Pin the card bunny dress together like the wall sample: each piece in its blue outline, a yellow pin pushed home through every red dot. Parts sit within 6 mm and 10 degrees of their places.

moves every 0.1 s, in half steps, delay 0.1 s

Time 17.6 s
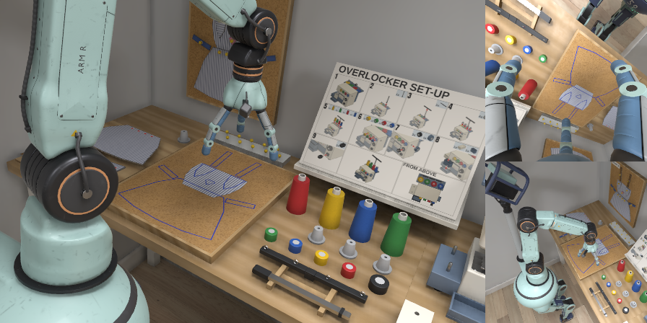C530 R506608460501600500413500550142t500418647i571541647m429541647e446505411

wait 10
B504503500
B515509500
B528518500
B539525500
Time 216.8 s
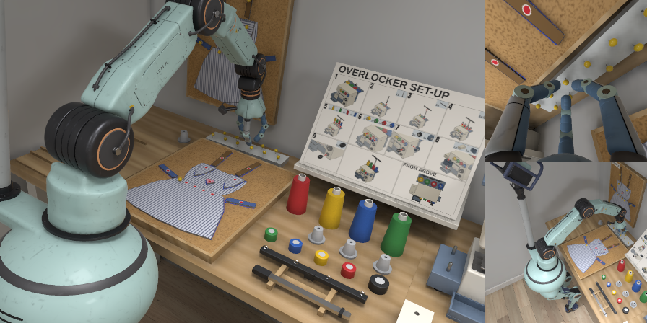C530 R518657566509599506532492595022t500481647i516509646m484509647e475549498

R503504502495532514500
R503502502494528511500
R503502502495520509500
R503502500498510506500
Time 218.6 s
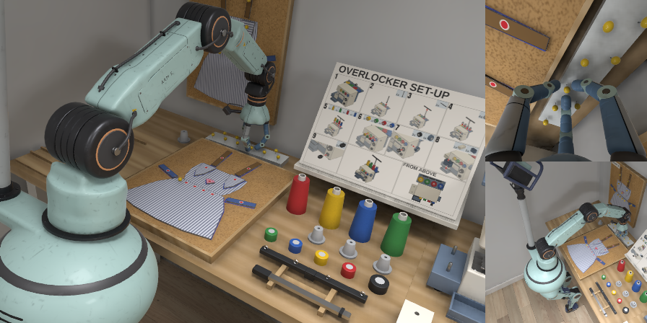C530 R518663566500600500552500586022t500481647i516509646m484509647e479558501

Rt500506500i496498500m505497500
Rt500506499i494497499m505497499
Rt500506499i494497499m505497499
Rt500505500m505497500
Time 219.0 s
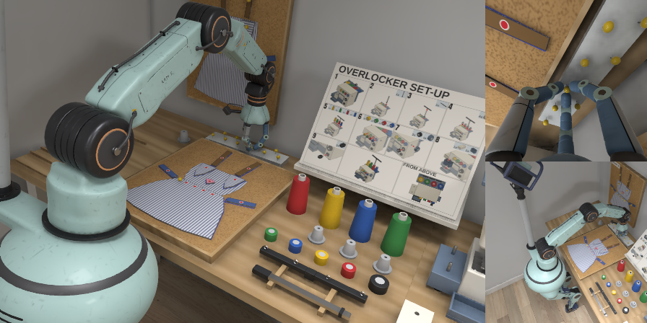C530 R518663566500600500552500586008t500489647i511507647m489506647e479558501

Rt500501499i497498498m503498498
Rt500504497i493495495m507496495
Rt500508495i489493493m511494492
hold
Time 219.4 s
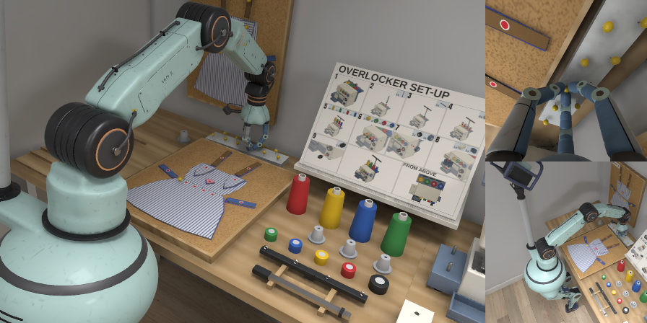C530 R518663566500600500552500586006t500490646i510506646m490505646e479558501

hold
hold
Rm510495495
hold
hold
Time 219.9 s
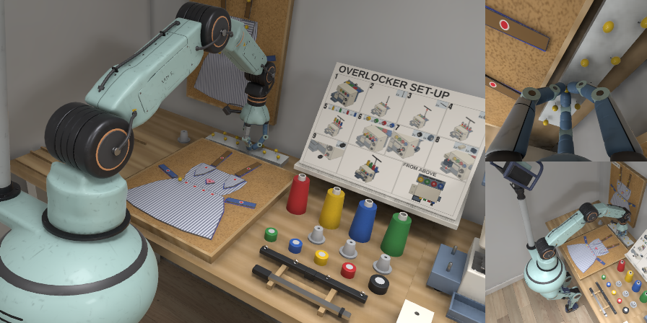C530 R518663566500600500552500586005t500490646i510506646m491505646e479558501

hold
R500496500
R500492500
R500484500
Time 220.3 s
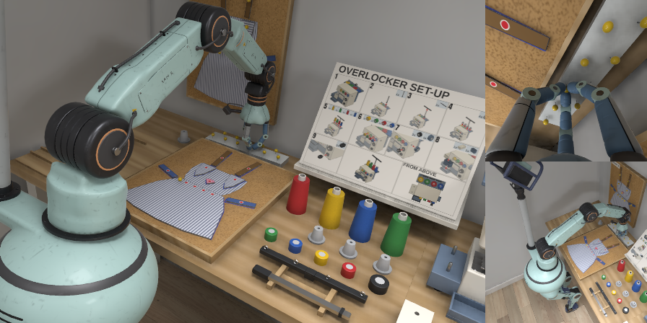C530 R518662566500600500552500586005t500490646i510506646m491505646e479557501

R500478500
R500476500
R500478500
R500484500
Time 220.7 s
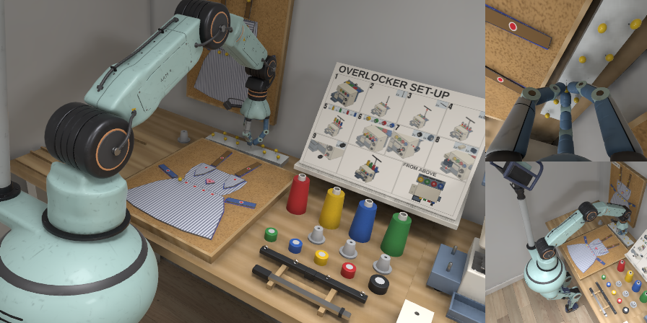C530 R518658566500600500552500586005t500491646i510506646m491505646e478555500

R500492500
hold
hold
hold
R491488483m511496494
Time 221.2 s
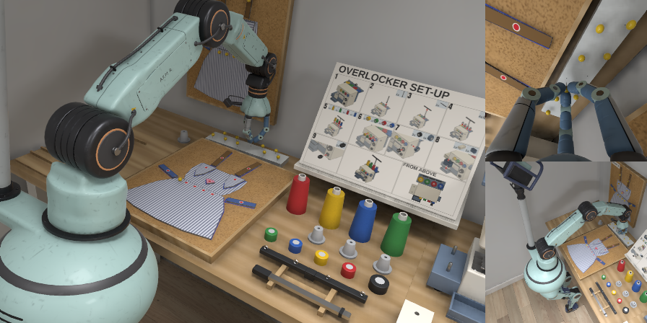C530 R518657566500600500552500586005t500491646i510506646m491505646e478554499

R481478463
R471484440
R460494421
R455500415501500498500
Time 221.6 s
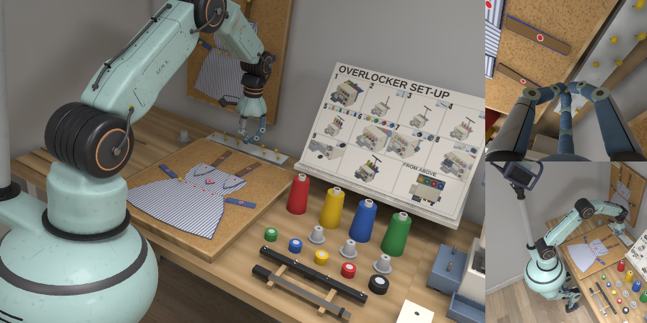C530 R512654554500600500552499586005t500491646i510506646m491505646e474541492

R454500412
R454500409
R454500412
R454502412498500499500
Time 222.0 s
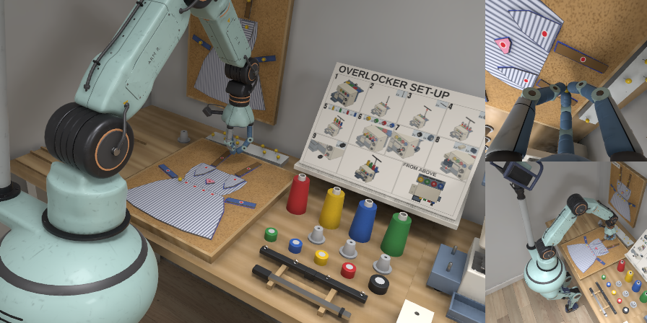C530 R502654534501600502552498586005t500491646i510506646m491505646e469529482

R456502410
R454500412
R454500412
R456502413
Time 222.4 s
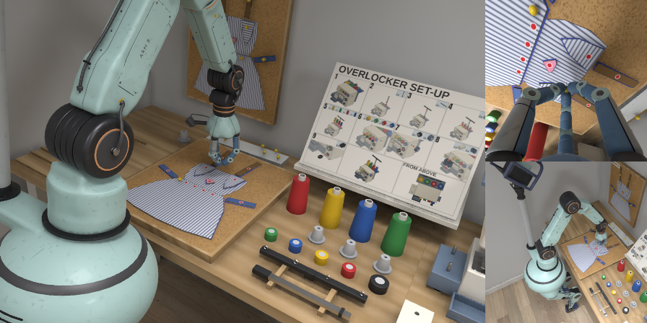C530 R493654515502600501551498586005t500491646i510506646m491505646e463520473

R458502417500502500500
R466500436
R475500453498500499500
R488502476
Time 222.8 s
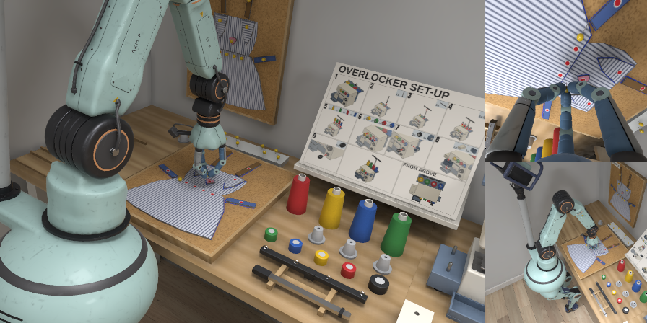C530 R485654500503600502552497585005t500491646i510506646m491505646e459515466

hold
hold
hold
hold
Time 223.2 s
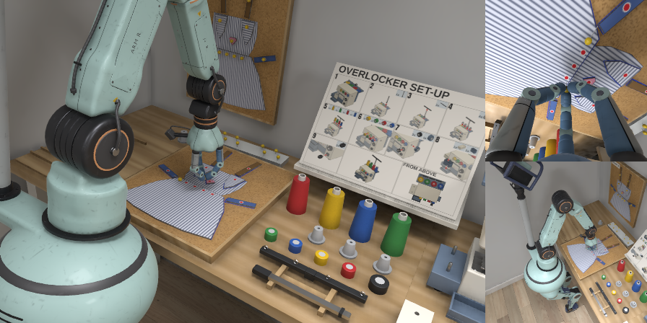C530 R485654499503600501552497585005t500491646i510506646m491505646e459515465

R502506501
R500514503499500502500
R499516502
R500514500
R498510499
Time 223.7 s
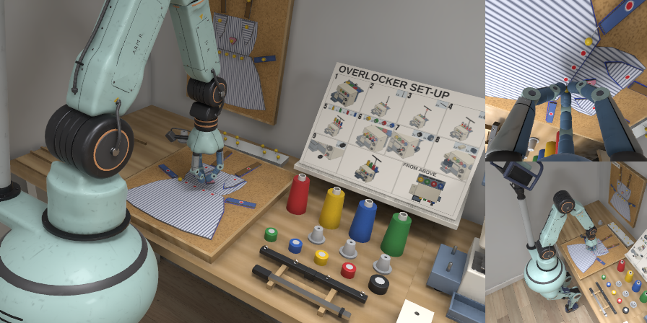C530 R485657500502600501552498585005t500491646i510506646m491505646e461517468

R500506500
hold
hold
hold
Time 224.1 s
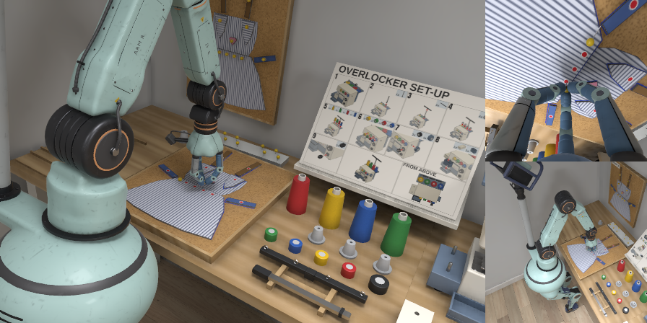C530 R485658499502600501552498585005t500491646i510506646m491505646e461517469

R500502500
R500504500
R500506500
R500506500
R500506500
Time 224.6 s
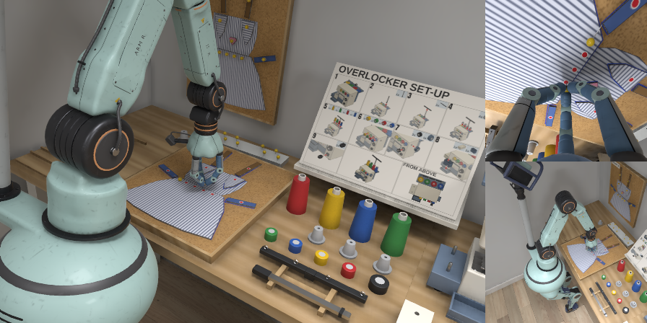C530 R485659500502600501552498585004t500491646i510506646m491505646e462518469

R500506500
R500508500
R500508500
R500506500
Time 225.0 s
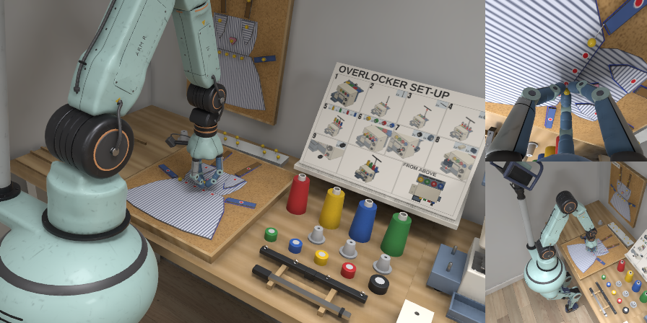C530 R485661499502600501552498585005t500491646i510506647m491505646e463518470

R500506500
R500506500
R500506500
hold
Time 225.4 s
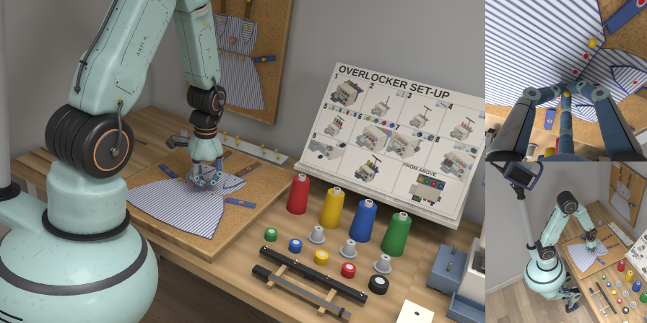C530 R485662500502600501552498585000t500494645i506503645m495504644e463519471

Rm506495497
Rm506495496
hold
hold
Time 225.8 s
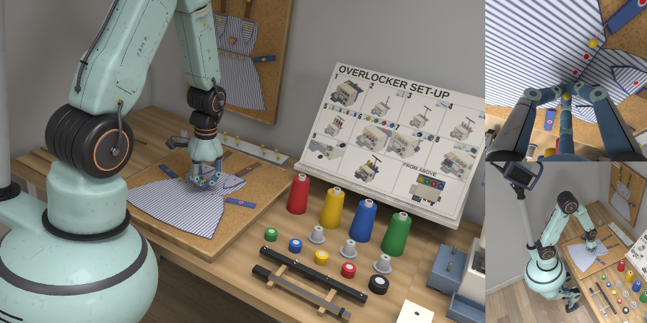C530 R485662499502600501552498585000t500494645i506503645m495503644e463519471

R500498500
R502494501
R506482512500500503500
R514474528499500504500
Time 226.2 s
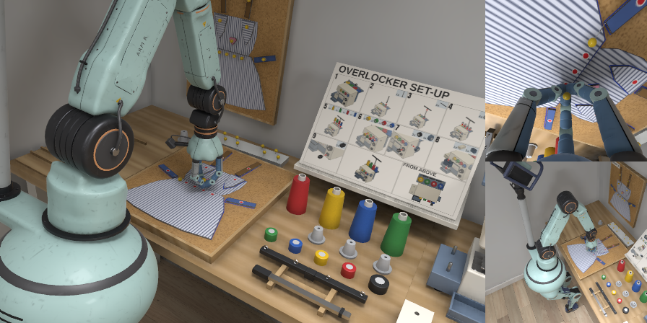C530 R485660501502600501552498585000t500494645i506503645m495503644e463518470

R527480551
R535492570499500502500
R539500581
R541502582
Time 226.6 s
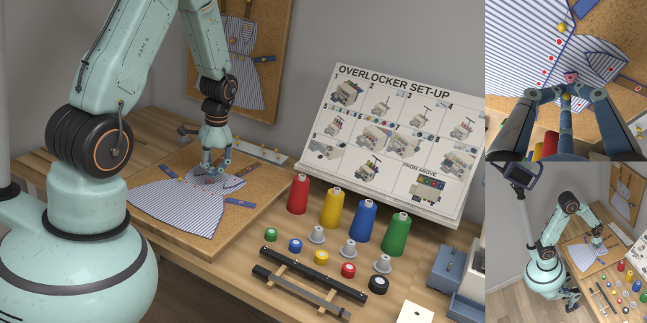C530 R492657514500600500552500585000t500494645i506503645m495503644e465522475

R541502582
R541502582t500505497m507498496
R541504582
R539504581
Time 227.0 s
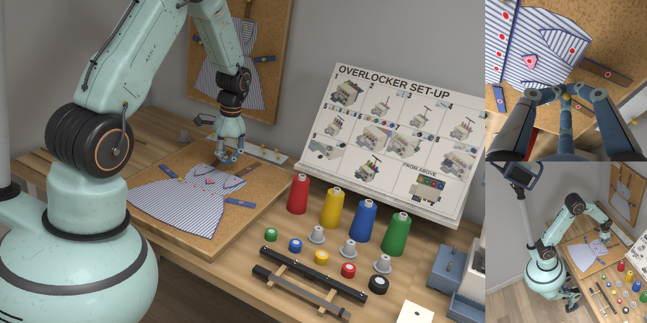C530 R501658532500600499552501585000t500494644i507503645m495503644e470530484

R539502581
R540502579
R541502582
R539504581
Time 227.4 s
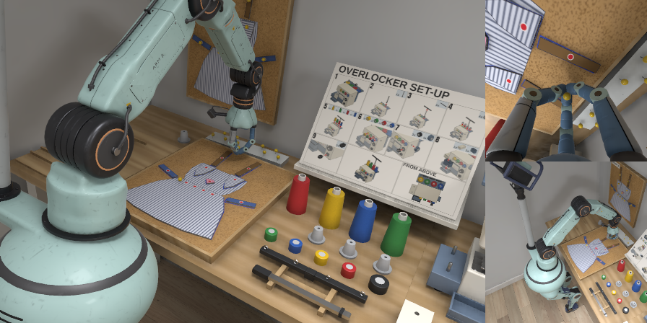C530 R510658550500600499552501585000t500494644i507503645m495504644e474541492

R537508574
R534512564
R528516549
R520518536t500504498m506495496
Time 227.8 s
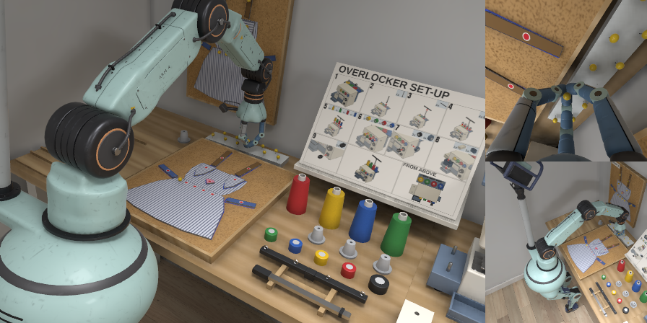C530 R517661564500600499552501585000t500494644i507503645m495504644e478555500

R511512519
hold
hold
hold
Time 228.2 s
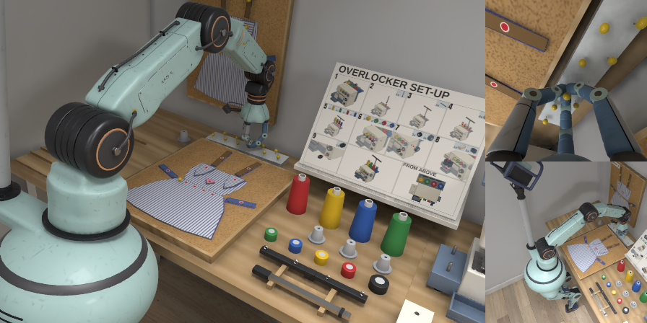C530 R518662566500600500552500585000t500494644i507503645m494503644e479558501

hold
R502504501
R502510501
R503510500m508498496
R501508498
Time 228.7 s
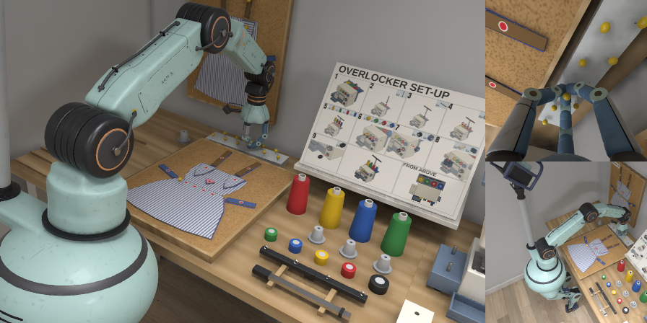C530 R518664566500600500552500585000t500494644i507503645m494503644e479559501

R500506500
R500506500
hold
R500500500m506495496
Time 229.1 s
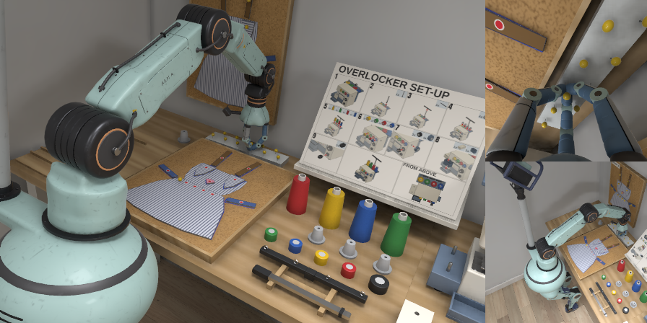C530 R518665566500600500552500585000t500494644i507503645m495504644e479559502

hold
hold
hold
R500502500
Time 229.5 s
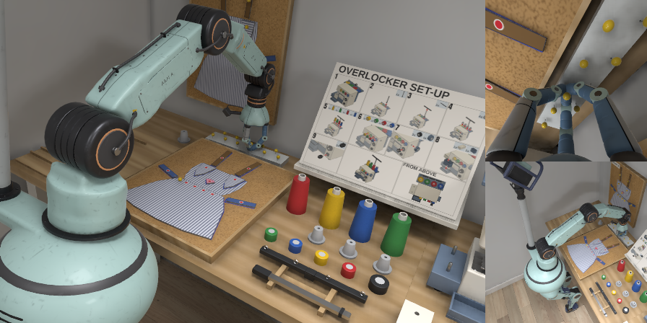C530 R518665566500600500552500585000t500494644i507503645m495503644e479559502

hold
R500502500
R500502500
hold
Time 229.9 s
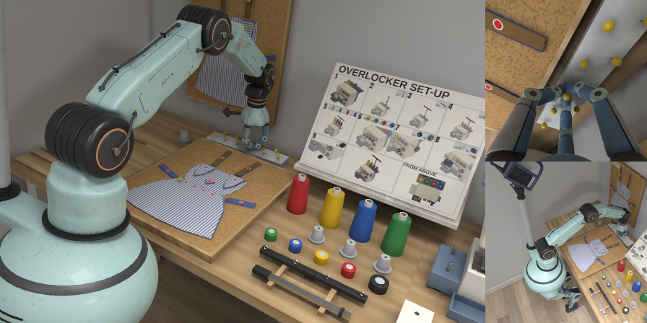C530 R518665566500600500552500585000t500494644i507503645m495503644e479559502

hold
hold
R498502499
hold
hold
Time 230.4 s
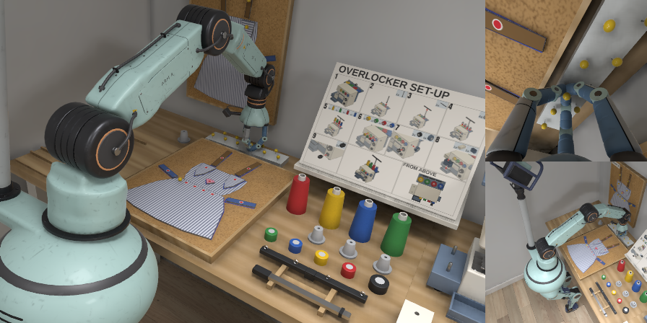C530 R518665566500600500552500585000t500494644i507503645m495503644e479559502

Ri492497496m508498496
hold
R499500502
hold
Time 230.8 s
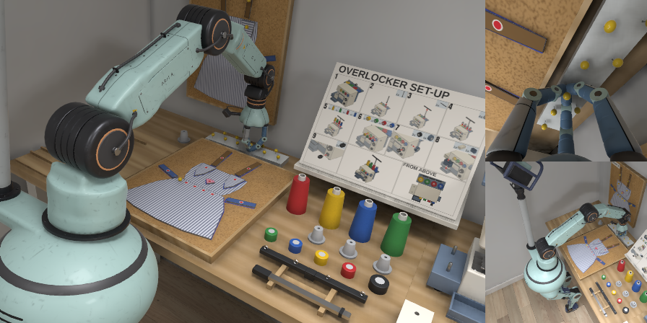C530 R518666566500600500552500585000t500494645i506504645m495504644e479559502

R500500500m506495496
Rt500504498i495497497m504496497
Rt500501499i498499499m501498499
Rt500499500i501501500m499501500
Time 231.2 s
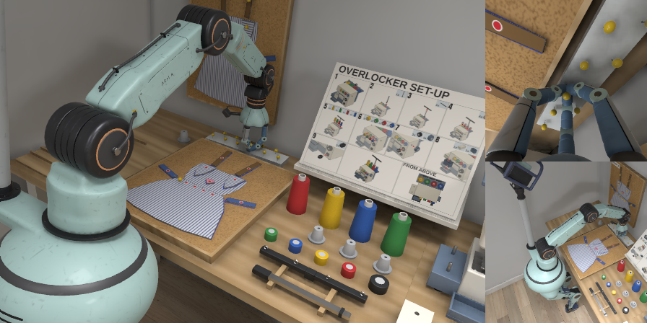C530 R518666566500600500552500585000t500494645i506504645m495504644e479559502

Rt500497500i503502500m498502500
Rt500495500i504503500m496503500
Rt500491501i508505501m491505501
Rt500492501m492503501
